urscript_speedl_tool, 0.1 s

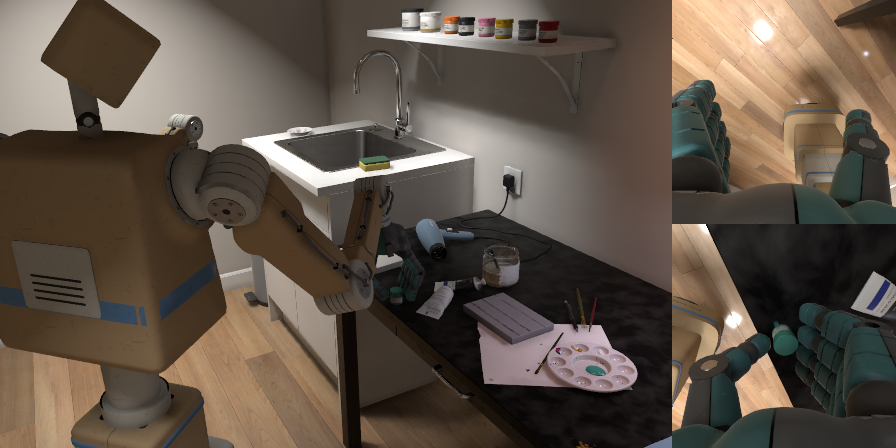R 111 730 1380, 19 98 1, 97 -19 14, 35, tips 0 -32 180, 43 29 184, 14 29 184, -14 29 184, -43 29 184. L -430 618 1644, 0 100 0, 94 0 -33, 156, tips 0 97 180, 43 -93 183, 14 -93 183, -14 -93 183, -43 -93 183. Camera 1525, -2 37 93, 100 5 0

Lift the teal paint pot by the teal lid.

speedl(in_tool([-0.003, 0.004, 0.003, 0.31, 0.17, -0.65]), a=5) # right
rq_move(198) # right
set_thumb([0.000, 0.000, 0.000]) # right
set_index([0.000, 0.000, 0.000]) # right
set_middle([0.000, 0.000, 0.000]) # right
set_ring([0.000, 0.000, 0.000]) # right
set_little([0.000, 0.000, 0.000]) # right
speedl(in_tool([0.000, 0.000, 0.000, 0.00, 0.00, 0.00]), a=5) # left
rq_move(0) # left
set_thumb([0.000, 0.000, 0.000]) # left
set_index([0.000, 0.000, 0.000]) # left
set_middle([0.000, 0.000, 0.000]) # left
set_ring([0.000, 0.000, 0.000]) # left
set_little([0.000, 0.000, 0.000]) # left
